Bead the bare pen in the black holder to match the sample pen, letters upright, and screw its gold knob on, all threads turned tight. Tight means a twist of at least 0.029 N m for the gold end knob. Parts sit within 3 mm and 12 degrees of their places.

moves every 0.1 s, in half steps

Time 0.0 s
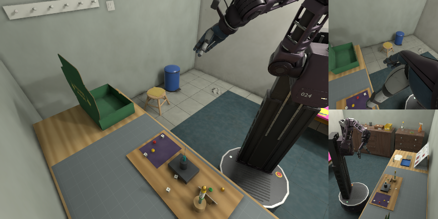C541 R530560396442580486503520598080t513490603i518589604m503590605r489590602l476588586e621512395

R502498499
R502494499
R503480501e500482500
R503464501e500464500
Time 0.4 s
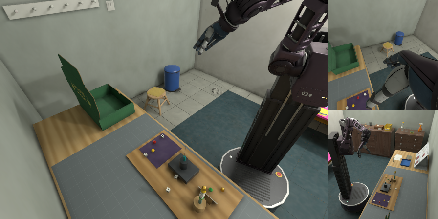C541 R530557396442580486503520598080t513490603i518589604m503590605r489590602l476588586e621511395

R504450500e498454501
R503448498e499456503
R502452499e498458501
R502456499e498458501
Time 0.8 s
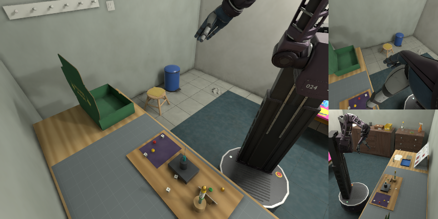C541 R530548396442580486503520598080t513490603i518589604m503590605r489590602l476588586e621501395

R502460499e500458500
R503470501e499458498
R504486500e498474497
hold
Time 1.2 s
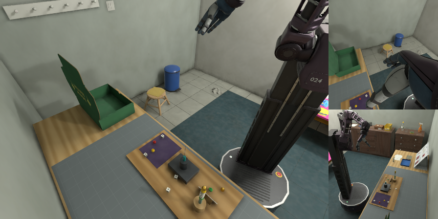C541 R531542396442580486503520598080t513490603i518589604m503590605r489590602l476588586e621493395

hold
hold
hold
hold
B501495500
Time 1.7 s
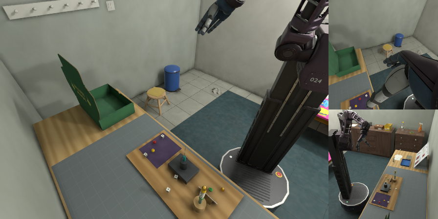C541 R531542396442580486503520598080t513490603i518589604m503590605r489590602l476588586e621494395

R502498499 B502487500
B504478500
B505470500
B506462500
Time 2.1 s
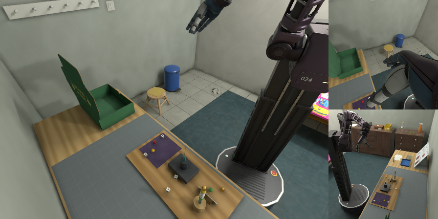C541 R523542398442580486503519598080t513490603i518589604m503590605r489590602l476588586e612494397

B507455501
B508451501
B509446500
B509443500
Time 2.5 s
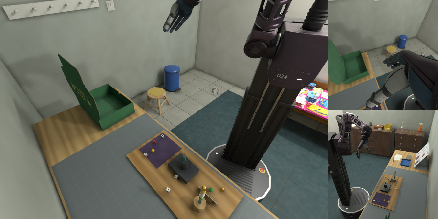C541 R498542406442580486503520598080t513490603i518589604m503590605r489590602l476588586e591494404

B509442501
B510441501
B510442500
B509444500
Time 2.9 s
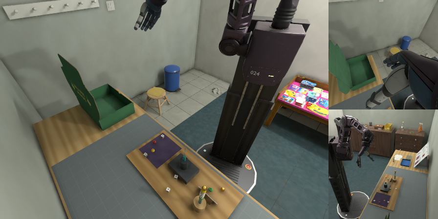C541 R473542414442580486503520598080t513490603i518589604m503590605r489590602l476588586e567494412

B508448500
B508453501
B507459501
B506465500
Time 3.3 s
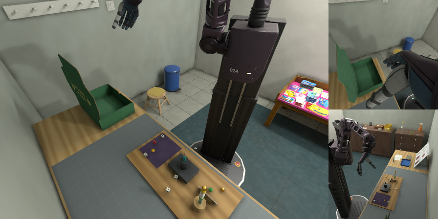C541 R454542420442580485502520598080t513490603i518589604m503590605r489590602l476588586e547494418

B504473500
B503481500
B502490500
hold
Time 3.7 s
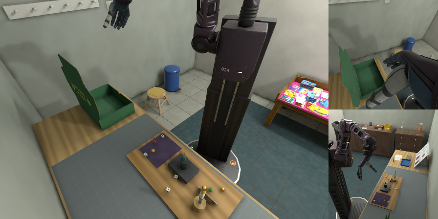C541 R447542422442580485502520598080t513490603i518589604m503590605r489590602l476588586e538494421

hold
hold
hold
hold
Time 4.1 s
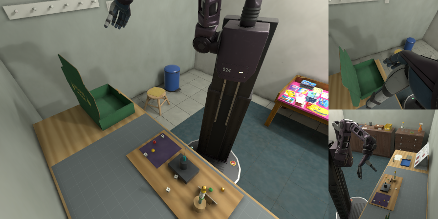C541 R448542422442580485502520598080t513490603i518589604m503590605r489590602l476588586e538494421

hold
hold
hold
Rm500499500
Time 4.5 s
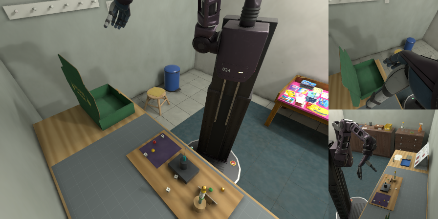C541 R448542422442580485502519598080t513490603i518589604m503590605r489590602l476588586e538494421

Ri498500500m500487500r500493501l500499501
Ri497500500m500460488r500468497l501483506
Ri496500500m501453471r501447476l505456499
Ri497500500m502463460r502453458l506447476
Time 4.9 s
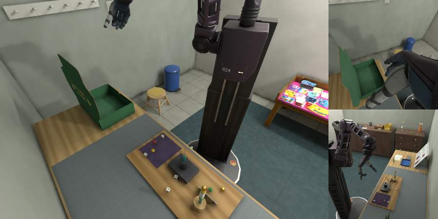C541 R447542422442580485502520598065t513490603i514589604m504546587r491547592l479558591e538494421

Ri498500500m502483468r502474460l504463460
Rr500495476l501486465
Rr500499493
Rr500500495l501500496
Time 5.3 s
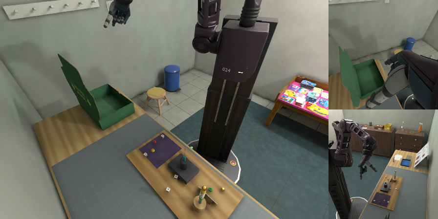C541 R447542422442580485502520598060t513489603i513589604m505537563r491533558l482532551e538494421

R503500501m500500499r500501497l501500498
R501502502502500499500r500501497
R498504508505500497500r500500499
R493508513510500497500
R492514518513500495500e486510478
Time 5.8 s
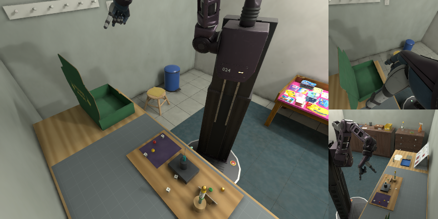C541 R447543424444582488503516599061t513489603i513589604m505537563r491534556l482532550e536494421

R490518524518500492500e483514470
R489518529522500490500e479518466
R488520536528502489500e473520465
R489522545532502487500e470526462
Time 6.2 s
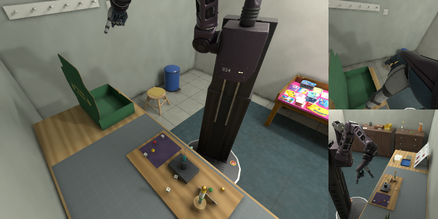C541 R444547429449586499503503600061t513489603i513589604m505537562r491533556l482532550e532497414

R490520552534502483500e467532457
R490516556538502481500e465538453
R492512559543502478500e461544451
R496506562546504476500e460550449
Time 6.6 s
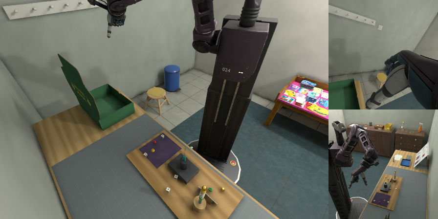C541 R442551441460589522503477597061t513489603i513589604m505537562r491533556l482532550e525505405

R499498564550504474500e459558447
R502488565553506472500e459566447
R507476562556508469500e457574448
R512464555559510467500e458582450
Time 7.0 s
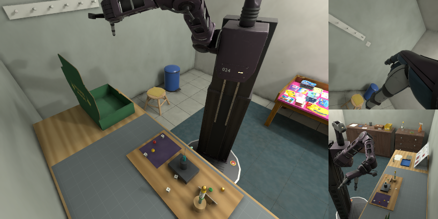C541 R442550456479581555498444582061t513489603i513589604m505537562r491533556l482532550e517518394

R516452546563512465500e459592452
R519440533565516464500e459604456
R522428515566520463500e463608463
R524420493568522462500e467616470
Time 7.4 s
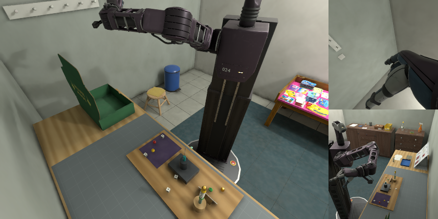C541 R446535466508545589483413546061t513489603i513589604m505537562r491533556l482532550e509538385

R526414469571526463500e471622477
R529414440572530464500e476626486
R531420412575534467500e481630495
R532430386577536470500e487634505
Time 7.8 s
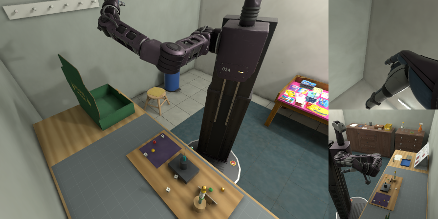C541 R452516454533491594463407504061t513489603i513589604m505537562r491533556l482532550e505563382

R533446358578538475500e492640518
R535468334578542479500e498638529
R541498312579542486500e505636541
R548532299578542493500e510636551
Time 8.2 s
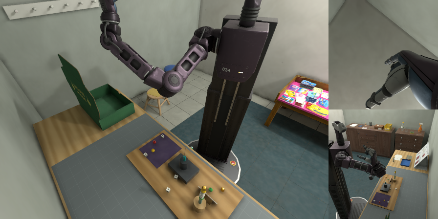C541 R459507425549445568447420473061t513489603i513589604m505537562r491533556l482532550e505591386

R555568291578540500500e516628562
R565604280580536508500e520622573
R582628270582522516500e519604579
R594632275581500519500e509570569
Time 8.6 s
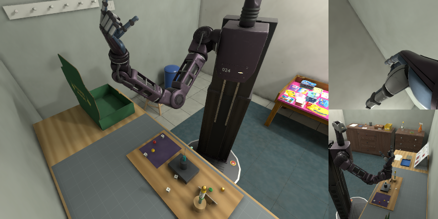C541 R473526372562422508438445445061t513489603i513589604m505537562r491533556l482532550e510616400

R602632289579484518500e495540553
R611634314575476520500e484520541
R631622349571472529500e474504528
R661590387562468545500e468486513
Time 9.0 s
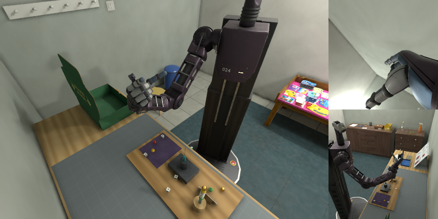C541 R493551335572433482452471417061t513489603i513589604m505537562r491533556l482532550e509621408

R687552429553464562500e460466497
R692532466546466573500e454452487
R679540489543472577500e453444485
R650556501540482576500
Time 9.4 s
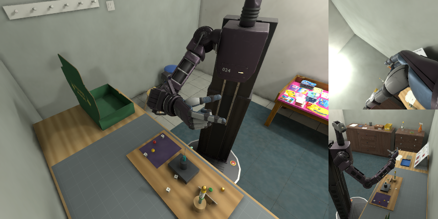C541 R536566321598484486485493401061t513489603i513589604m505537562r491533556l482532550e501614406

R617570508537490571500
R586580514533500567500e462444489
R559580515528508562500e464446493
R537578516522512559500e468446495
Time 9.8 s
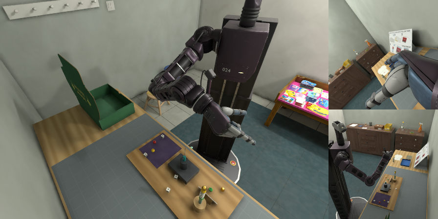C541 R554583323595529491487509401061t513489603i513589604m505537562r491533556l482532550e493603404

R519574517515516551500e472452500
R503566517511518544500e474458503
R494558517506518540500e479460503
R486550517504518537500e481464504
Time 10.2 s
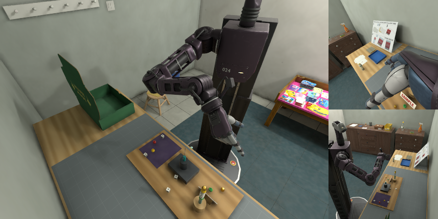C541 R555601327575564484470512405061t513489603i513589604m505537562r491533556l482532550e488594404

R484544516501516531500e482466505
R481536515499516526500e482470508
R481528515497514523500e485472506
R483520514496512518500e490474503
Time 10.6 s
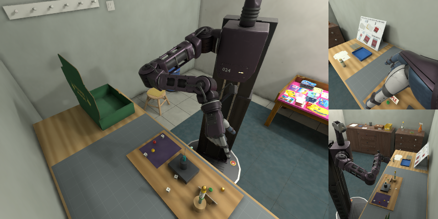C541 R551609329561576476458505409061t513489603i513589604m505537562r491533556l482532550e485588406

R485516511495510516500e490480506
R487512510495508512500e492486507
R489510509496508509500e492490507
R492508507497506506500e495488503
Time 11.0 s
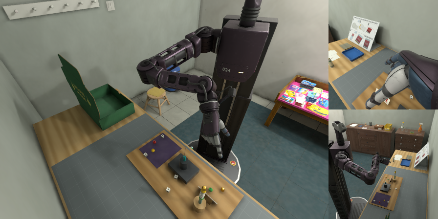C541 R547612331550581469451497413061t513489603i513589604m505537562r491533556l482532550e483585407

R498504505e497490502
R499502503499502503500
R501500502
hold
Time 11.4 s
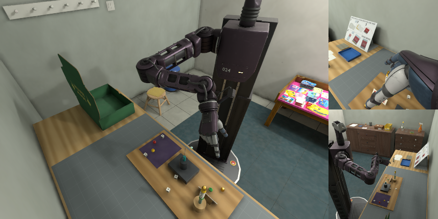C541 R546613332548582467449495414061t513489603i513589604m505537562r491533556l482532550e482583407

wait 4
R505498502
hold
hold
R504504500t500501500i500499500
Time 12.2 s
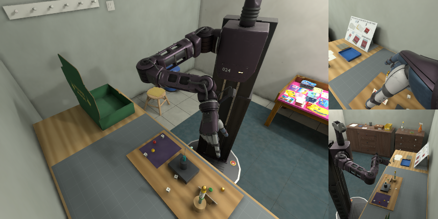C541 R546613332548582467449495414061t513489603i513589604m505537562r491533556l482532550e483583407

R503532501499510498500t500512501i500488501
R504566503496520497500i500489501
R505586504495530496500t500515501i500485501
R505592504493536495500t500512500i500487500e532580505
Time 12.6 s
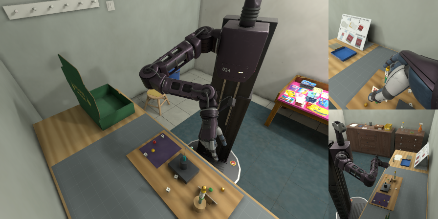C541 R546625332545580460439495421043t513501604i513577605m505537562r491533556l482532550e486594408

R506586503493536495500t500513500i500487500e537574505
R506576503493536495500t500513500i500488500e540568505
R505560504494532494500t500505500i500496500e538558506
R505548502495526496500t501514498i501487498m500500498r500500498l500501499e542568518
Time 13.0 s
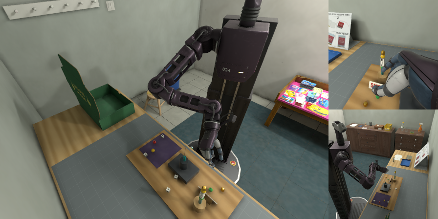C541 R546640332536576446421495439021t513515605i513562605m505537562r491533556l482532550e494608409

R509538500494522497500t500502500i500498500m499500500r501500500l500501500e571608549
R505546502494526497500i500498500m500500501e596626570
R501562506495534496500t500510498i500490498m500500499r500500499l500500499e602604564
R503570505495538496500t499499500i499502500m500500501r499500500l500499500e598576548
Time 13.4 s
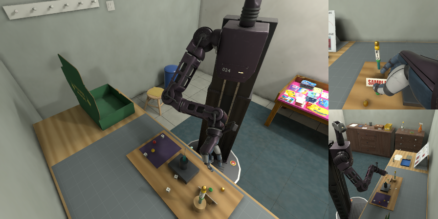C541 R547649332529573439412495453016t513519604i513559605m505537562r492533555l482533550e511629420

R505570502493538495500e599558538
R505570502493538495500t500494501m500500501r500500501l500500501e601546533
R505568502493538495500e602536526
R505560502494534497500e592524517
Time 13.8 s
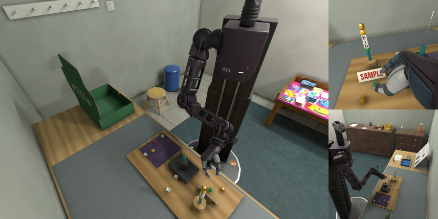C541 R547663333514570430402498478016t512519604i513560605m505537563r491533555l482533550e531640427

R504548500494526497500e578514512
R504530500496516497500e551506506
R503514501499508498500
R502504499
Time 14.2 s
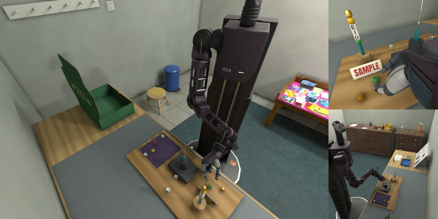C541 R547672333504567426400500494017t513519604i513560605m505537563r492533556l482533550e542641428

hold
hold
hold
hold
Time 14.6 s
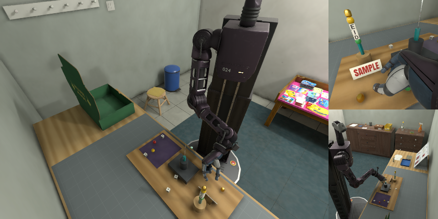C541 R547672333504567426400500495017t513519604i513560605m505537563r492533556l482533550e543641428

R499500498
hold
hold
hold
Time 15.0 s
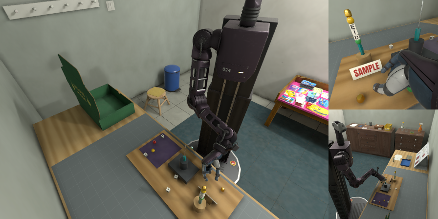C541 R547672332504567426400500495017t513519604i513560605m505537563r492533556l482533550e542641428

R496486530500494500500
R492474559500488500500e477512570
R489482586500482500500e473512600
R489498595498480501500e461502607
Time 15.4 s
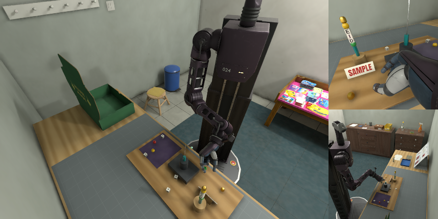C541 R546669343509567427401500488017t513519604i513560605m505537563r492533556l482533550e539643440

R490512584498482501500
R493520561500488500500
R495518532500494500500
hold
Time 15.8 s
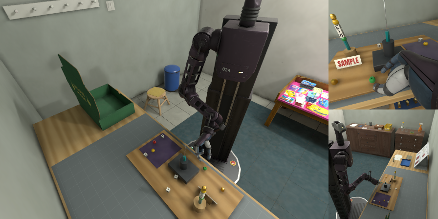C541 R544672357516567427402500478017t513519604i513560605m505537563r492533556l482533550e532642455

R502502499
hold
hold
R499514482i500499500
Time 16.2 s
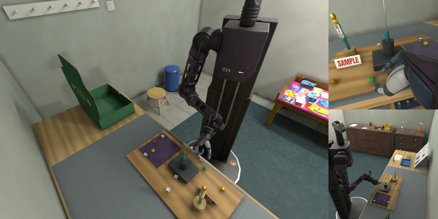C541 R544672357516567427402500478017t513519604i513560605m505537563r492533556l482533550e532642455

R498526464
R500530459
R504526466
R505516481
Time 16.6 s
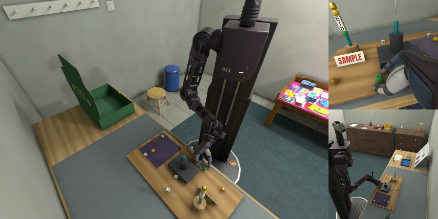C541 R544678349516567427402500478017t513519604i513559605m505537562r492533556l482533550e534643448

hold
Rt500501500
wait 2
Rt500505500i500496500
hold
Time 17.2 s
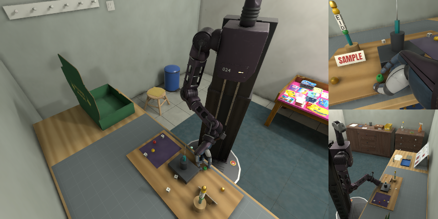C541 R544678349516567427402500478015t513520604i513559605m505537562r492533556l482533550e534643448

Ri500496500
Rt500504500i500496500
Rt500504500i500496500
Ri500496500
